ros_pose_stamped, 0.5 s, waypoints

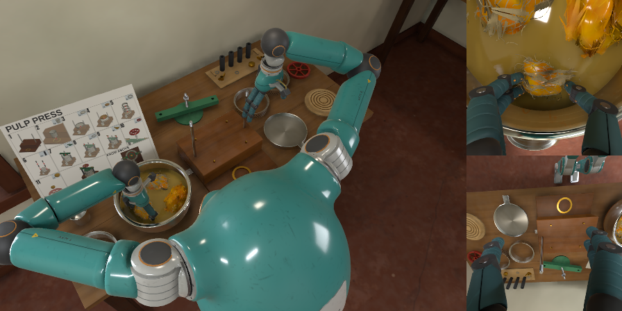R 332 -286 306, 0 0 -100, 0 100 0, 126, tips 0 -75 146, 12 74 147, -12 74 147. L 364 175 72, 1 0 -100, -96 -26 -1, 63, tips 0 40 145, 12 -39 146, -12 -39 146. Base. Camera -185 240 1104, 44 -35 -83, -59 -80 2
right_pose: {position: {x: 0.3317, y: -0.2862, z: 0.3064}, orientation: {x: -0.001, y: 1.000, z: 0.000, w: 0.001}}
right_gripper: {position: 0.1261}
right_thumb: {thumb_x: 0.0000, thumb_y: -0.0749, thumb_z: 0.1456}
right_index: {index_x: 0.0115, index_y: 0.0736, index_z: 0.1467}
right_middle: {middle_x: -0.0115, middle_y: 0.0736, middle_z: 0.1467}
left_pose: {position: {x: 0.3638, y: 0.1754, z: 0.0724}, orientation: {x: -0.795, y: 0.607, z: -0.004, w: 0.005}}
left_gripper: {position: 0.0626}
left_thumb: {thumb_x: 0.0000, thumb_y: 0.0405, thumb_z: 0.1453}
left_index: {index_x: 0.0115, index_y: -0.0394, index_z: 0.1460}
left_middle: {middle_x: -0.0115, middle_y: -0.0391, middle_z: 0.1459}
base: {forward: 0.0000, left: 0.0000, turn_left: 0.000}

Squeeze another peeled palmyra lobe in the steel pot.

right_pose: {position: {x: 0.3326, y: -0.2861, z: 0.3047}, orientation: {x: -0.001, y: 1.000, z: 0.000, w: -0.001}}
left_pose: {position: {x: 0.3610, y: 0.1765, z: 0.0730}, orientation: {x: -0.795, y: 0.607, z: 0.001, w: 0.002}}
left_gripper: {position: 0.0613}
left_thumb: {thumb_x: 0.0000, thumb_y: 0.0394, thumb_z: 0.1457}
left_index: {index_x: 0.0115, index_y: -0.0384, index_z: 0.1466}
left_middle: {middle_x: -0.0115, middle_y: -0.0382, middle_z: 0.1462}
base: {forward: -0.0001, left: -0.0002, turn_left: 0.000}
